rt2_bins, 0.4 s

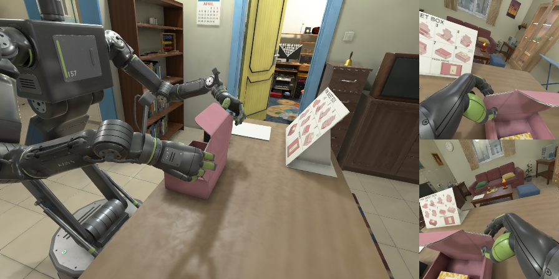R 611 -160 949, 13 81 -57, 99 -16 1, 26, tips 15 26 124, 24 67 125, 6 67 125, -10 40 66, -21 39 59. L 617 153 946, 11 -82 -57, -99 -13 0, 31, tips 15 -24 124, 23 -70 125, 6 -69 125, -10 -40 66, -22 -39 60. Base. Camera 762 -591 1240, -26 85 -45, 95 32 5

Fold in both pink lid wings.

0 128 128 128 128 128 128 222 128 132 128 128 124 128 128 124 128 128 128 128 128 128 128 128 128 128 128 128 128 217 128 123 128 128 133 128 128 134 128 128 128 128 128 128 128 128 128 128
